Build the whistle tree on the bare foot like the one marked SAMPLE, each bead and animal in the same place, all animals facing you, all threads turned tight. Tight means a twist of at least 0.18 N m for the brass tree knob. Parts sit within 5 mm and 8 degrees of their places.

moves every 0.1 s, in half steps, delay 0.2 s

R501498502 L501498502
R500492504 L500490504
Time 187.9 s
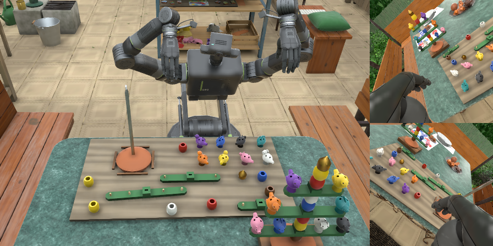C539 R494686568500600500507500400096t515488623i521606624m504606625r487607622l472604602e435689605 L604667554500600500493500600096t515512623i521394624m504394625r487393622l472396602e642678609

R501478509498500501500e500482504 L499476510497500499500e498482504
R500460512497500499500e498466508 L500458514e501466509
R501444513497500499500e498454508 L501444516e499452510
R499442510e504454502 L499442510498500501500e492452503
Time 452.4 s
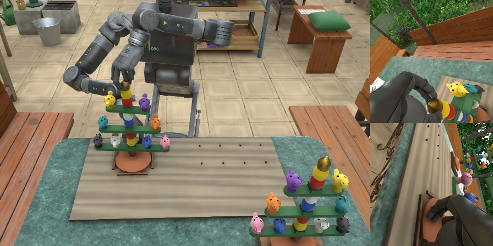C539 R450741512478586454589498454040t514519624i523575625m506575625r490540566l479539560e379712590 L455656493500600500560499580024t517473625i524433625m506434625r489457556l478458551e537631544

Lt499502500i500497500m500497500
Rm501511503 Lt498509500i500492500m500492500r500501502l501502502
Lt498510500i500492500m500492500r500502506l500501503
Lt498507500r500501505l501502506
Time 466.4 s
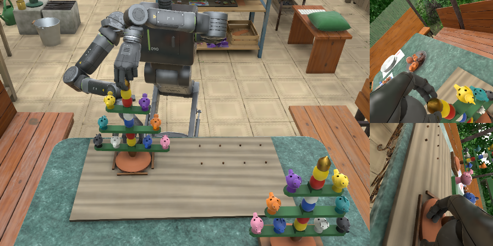C539 R451740511479586454589498455040t515520624i524575626m506574625r490540566l479539560e379712589 L455656493500600500523500597024t516472624i523433625m505434625r490457555l478458551e532626547

Lt502479494i498511497m500510496
L503498498500512500500t505476492i497513496m500513495
L505496497500534500500t507476492
Ri500502500 L505496497500524500500e516498499
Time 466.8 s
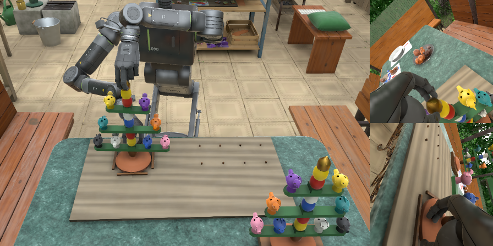C539 R451740511479586454589498455040t515520624i524575625m506574625r490540566l479539560e379712589 L455656493500600500507500600024t512472624i524434625m506433625r490457555l478458551e528625548

Lt504476492m500512495
hold
Rm501512504
Ri500502501 L502498499499494503500t501484495i499509497m500507497
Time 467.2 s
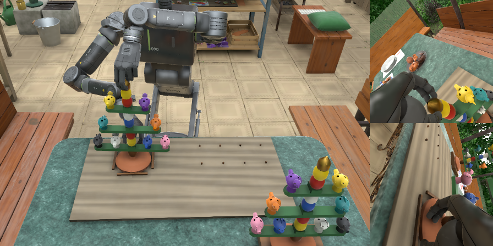C539 R451740511479586454589498455040t515520624i524575625m506574625r490540566l479539560e379712589 L455656493501600500523500597024t516472624i523434625m506434625r490457555l478458551e532625547

L502498499501472502500
L502498499500456500500
Ri500502500m501513503 L502498499499488498500t503482494m500509496
L503496498500530500500t506478493i498511497m500512495
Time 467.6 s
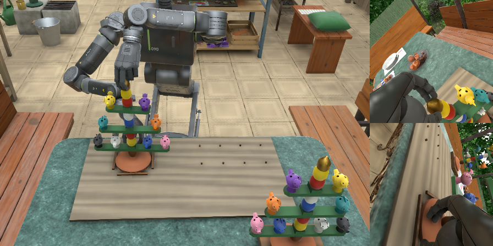C539 R451740511478586454589498455040t515520624i524575626m506574625r490540566l479539560e379712589 L455656493499600500515500599024t515473624i524434625m506433625r490457555l478458551e531625547

L505496497501536502500t507475492i498512497m500513495
Ri500501500 Lt505477493
Ri500501500 Lt501482495i498510497m500508497
Rm500513504
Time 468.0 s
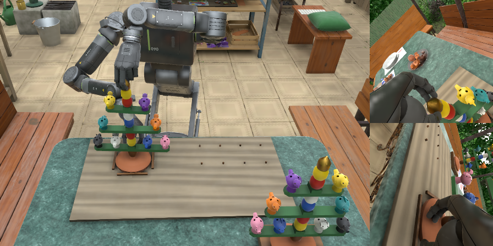C539 R451740511478586454589498455040t515520624i524575625m507574625r490540566l479539560e379712589 L455656493500600500521500598024t516472624i524434625m506434625r490457555l478458551e532626547

hold
Rm500513504 L502498499500484500500t501482495i498509497
L502498499500456500500
Rm500514504
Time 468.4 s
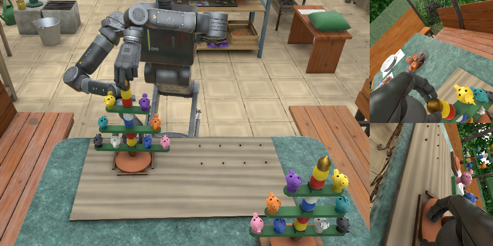C539 R451740511479586454589498455040t515519624i524575625m507574625r490540566l479539560e379712589 L455656493500600500522500598024t516473624i524434625m505434625r490457555l478458551e532626547

Ri499500501 L502498499499514498500t504479494i498511497m500510496e510496501
L504498500500542500500t507476493i498512497m500513495
Ri500499500 L506496499t507473491i498513496m500514494
Rm500514503 L502498499500508500500t503477492i498513496m500512495
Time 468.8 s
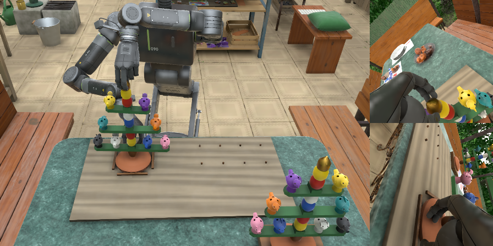C539 R451740511479586454589498455040t515520624i524575625m506574625r490540566l479539560e380712589 L455656493500600500510500600024t513472624i524434625m506433625r490457555l478458551e529625548

L499498498t501478493
Rm500515503 Lt501478492
hold
L502496499500490500500
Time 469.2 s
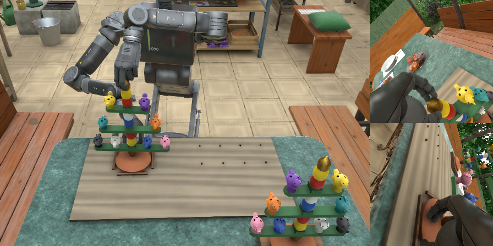C539 R451740511479586454589498455040t515520624i524574625m506574625r490540566l479539560e379712589 L455656493500600500522500598023t516472624i524433625m506434625r490457555l478458551e532625547

L502496499500480500500
Rm501515503 L501498497500474500500
L502496499500476500500t503476492
Rm501515503 L503496498500484500500
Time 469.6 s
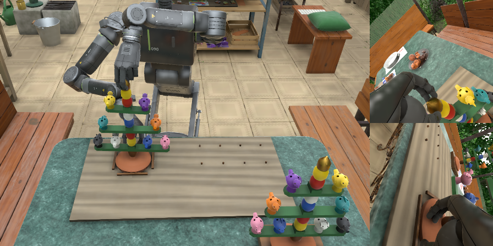C539 R451740511479586454589498455040t515520624i524574625m506574625r490540566l479539560e379712589 L455656493500600500515500599023t515472624i524434625m506433625r490457555l478458551e531625547

Ri500499500 Lt506476492m500513495
hold
Rm500515504 Lt507476492
hold
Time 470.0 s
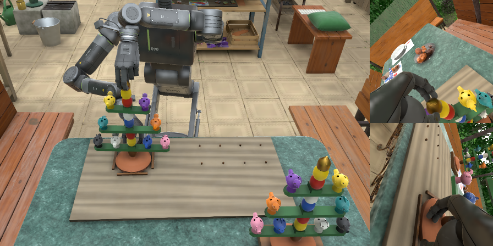C539 R451740511479586454589498455040t515520624i524575625m507574625r490540566l479539560e379712589 L455656493500600500504500600023t512472624i524434625m506433625r490457555l478458551e528624548

L503496498500510500500
L503496498500526500500
L503496498500530500500
L502496499500518500500
Ri500501500 Lt504476492m500510495
